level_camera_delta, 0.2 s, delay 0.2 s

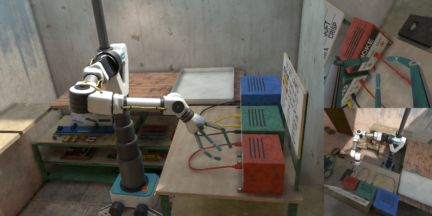R 174 739 1065, 62 77 -13, -76 64 16, 62, tips 0 -37 199, 32 18 199, -33 19 199. Base. Camera 867, -5 43 90, 99 11 0

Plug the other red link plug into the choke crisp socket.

R471462507503500512501t500500500i500500500m500500500 B500500500
